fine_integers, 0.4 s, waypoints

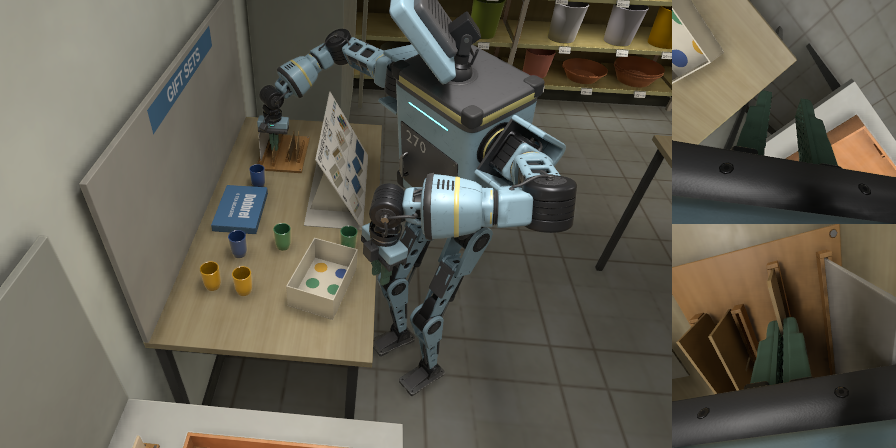R 309 -609 69, 1 1 -100, 81 -58 1, 2. L 459 304 293, -1 0 -100, 0 100 0, 24. Base. Camera 964 920 1162, -39 -63 -67, -86 51 2
30882,-60860,6922,27909,14397,225,231,45870,30364,29303,49,-31356,-26,2387,0,0,0

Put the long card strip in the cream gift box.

30887,-60858,9538,27988,14323,39,0,45843,30399,29281,59,-31314,-15,2387,-74,-17,-3
